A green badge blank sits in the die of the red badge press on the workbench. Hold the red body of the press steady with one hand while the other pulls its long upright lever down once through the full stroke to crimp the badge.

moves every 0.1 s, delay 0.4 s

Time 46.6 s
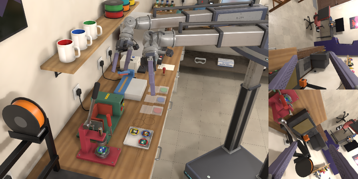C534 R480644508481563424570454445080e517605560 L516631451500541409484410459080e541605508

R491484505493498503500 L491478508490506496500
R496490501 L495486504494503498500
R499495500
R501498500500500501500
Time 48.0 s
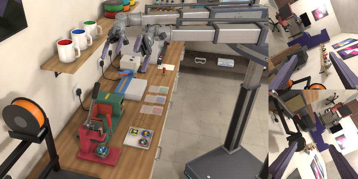C534 R470629513481538410578450462080e507605573 L504609461483506402466406501080e540605523

R501502499e500504500 L502503499e501504500
R502506499e500509500 L502507499e501509500
R502511500e501514501 L502511499e501514500
R501515500e500517500 L501514500e501517500
R501518500e500519500 L501518500e500519500
R501521500e500521500 L501522500e500521500
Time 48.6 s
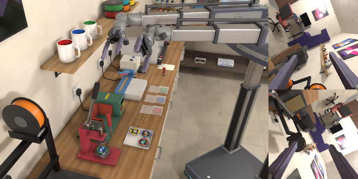C534 R470629513481538410578450462080e507605573 L505609461483506402466406500080e541605523

R501524500e500523499 L502525500e501523500
R501527499e500523499 L502527499e501523500
R502527499e500523499 L502526499e501523500
R502525499e500523499 L501525499e500523500
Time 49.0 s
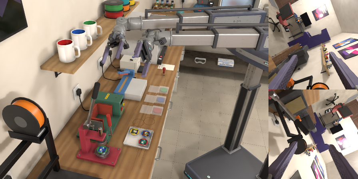C534 R470636513481538410578450462080e507611573 L504615461483506402466406500080e541611523

R502524500e500523500 L501524500e500523500
R501525500e500523500 L501525500e500523500
R501525500e500523500 L502525500e501523500
R501524500e500523500 L502524500e501523500
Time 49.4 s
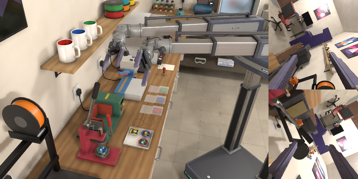C534 R470646513481540410578451461080e507621573 L505626461483507402466406499080e541621523

R502524500e500523500 L502524499e501523500
R501524500e500523500 L501524499e500523500
R501524499e500523500 L501524499e500523500
R501524499e500523499 L501524500e500523500
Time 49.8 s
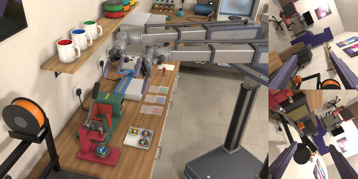C534 R470656513481540410578451461080e507631573 L505636461483507402466406499080e541631523

R502525499e500523499 L501525500e501523500
R501525500e500523500 L501525500e501523500
R501523500e500523500 L502524500e501523500
R501523500e500523500 L502523500e501523500
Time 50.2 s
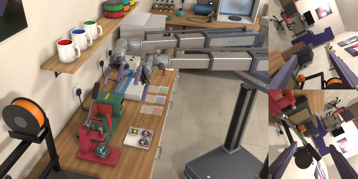C534 R470666513481540410578451461080e507641573 L505646461483507402466406499080e541641523

R502524500e500523500 L501524500e501523500
R501524500e500523500 L501524499e500523500
R501525500e500523500 L501525499e501523500
R501526500e500523499 L502526499e501523500
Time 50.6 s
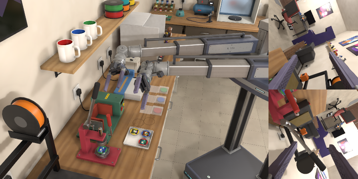C534 R470676513481540410578451461080e507651573 L505656461483507402466406499080e541651523

R501525499e500523499 L501525500e501523500
R501523499e500523500 L501523500e501523500
R501523499e500523500 L501523500e501523500
R502524500e501523500 L502524500e501523500
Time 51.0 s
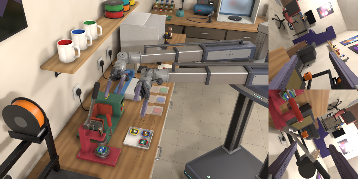C534 R470686513481540410578451461080e507661573 L505666461483507402466406499080e541661523

R502524500e501523500 L501524500e501523500
R501524500e500523500 L501524499e501523500
R501525500e500523500 L501525499e501523500
R501524500e500523500 L502524499e501523500
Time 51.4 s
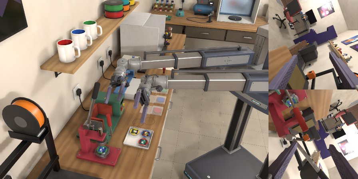C534 R470696513481540410578451461080e507671573 L505676461483507402466406499080e541671523

R501523500e500523500 L501523500e501523500
R501521500e500523500 L501521500e501523500
R501519500e500523501 L501519500e501523500
R501515500e500519501 L502515500e501519500
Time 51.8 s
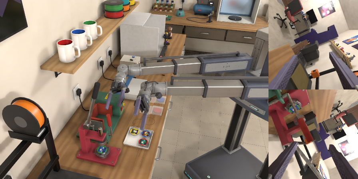C534 R470706513481540410578451461080e507681573 L505686461483507402466406499080e541681523

R501509499e500512500 L501510500e501512500
R501505499e500507500 L501505500e501507500
hold
hold
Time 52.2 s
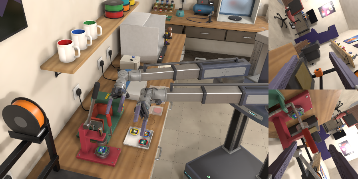C534 R470715513481539410578450462080e507691573 L505694461483506402466406500080e541691523

hold
R497494502498500501500 L497492503496502499500
R491490505496499502500 L492483507492505497500
R482485509494498504500 L485470515485508494500
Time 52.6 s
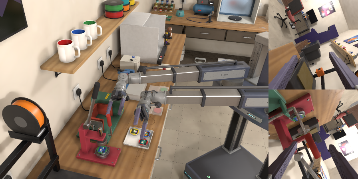C534 R470719513481538410578450462080e507695573 L505699461483506402466406500080e541695523

R475482511493497507500 L480461520480509493500
R470484510494497510500 L475454525476511492500
R466488508497498511500 L474452527473512491500
R466495502501498512500 L473453527472512490500
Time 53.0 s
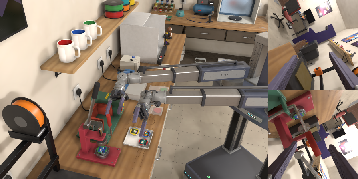C534 R469717514481536409579450464080e506694574 L503696462480501402464407506080e541694524

R468501496504498513500 L472456527472512491500
R473507491507499513500 L472460526473512491500
R477511488509499513500 L472464525473512491500
R482513486511499513500 L474468523472511492500
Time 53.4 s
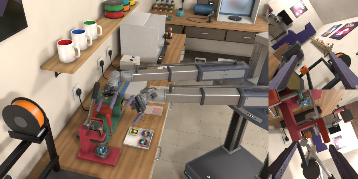C534 R456712518480527406586458470080e494695579 L493679472464475410457419540080e541695528

R484515485512499514500 L474472521472510492500
R487517479513499512500 L469480514476508493500
R488518473513499508500 L462487505481506494500
R489515469510499504500 L460493495489504496500
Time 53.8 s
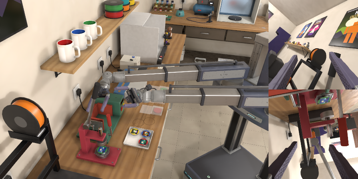C534 R444715515478531408592477470080e483695576 L481664483446450432457447573080e540695525

R491511469507500501500 L463497488496502498472
R493507472505500499500 L468497487499501500500
R496503476503500499480 L474497489
R497500483 L481498491
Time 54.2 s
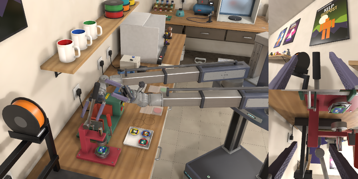C534 R438722507473543414595498469080e479695565 L468656489434437458463479590080e534695517

R499498489501500500460 L489498494500500500460
R500498495500500500460 L496498497500500500460
R501498498500500500460 L500498499500500500460
R501498500500500500460 L502499500500500500461
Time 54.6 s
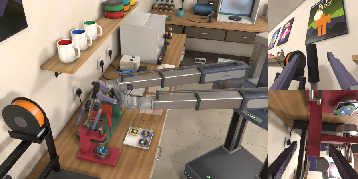C534 R434726495474549417595500470080e475695553 L453656485433437462464483592066e521695511

R501498500500500500460
R501498501500500500460
R501498501500500500460
hold
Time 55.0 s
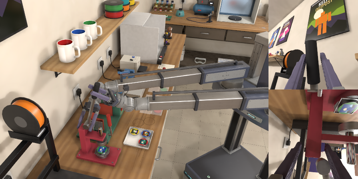C534 R433726492474550417595500470053e474695550 L450655483433437462464483592030e517695509

hold
hold
hold
hold
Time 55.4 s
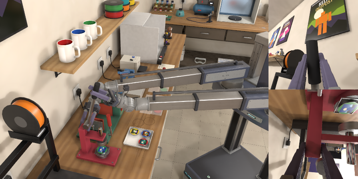C534 R433726492474550417595500470036e474695550 L450656483432437462464483592026e517695509

R501498502
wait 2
L506500499502500500500
L511502497504500500500
L518506495507500500500
R501498503500501500500 L524509493510500499500
L529514491513500498500
L531517490516501498500
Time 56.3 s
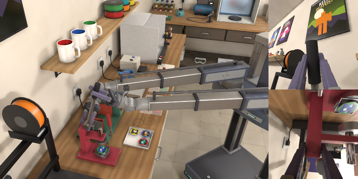C534 R433726492474550417596500470036e474695550 L451656483432437461464482592026e518695509

L531520490518501498500
L530522490519500499500
L529524490521499499500
L528527490522499500500
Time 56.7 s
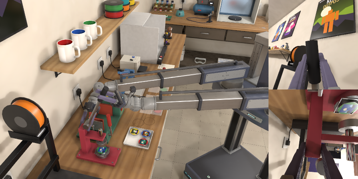C534 R433726492474549417596500471036e474695550 L459660480431444454465471589026e526695510

L527529490524500501500
L525531491526500502500
L523532491527499503500
L522534491528499504500
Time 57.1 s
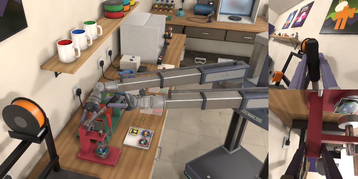C534 R433726492474549417596500471036e474695550 L470669476430458443464452580025e538695513

L519535492529498506500
L518536492531497508500
L515536493531496509500
L513535494529495509500
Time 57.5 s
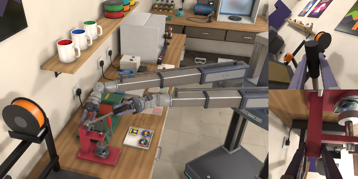C534 R433726492475550417596500471036e474695550 L479680473431477431464428560026e547695517

L510532495526495509500
L508528497523495508500
L506524498520495507500
L505519499516496506500
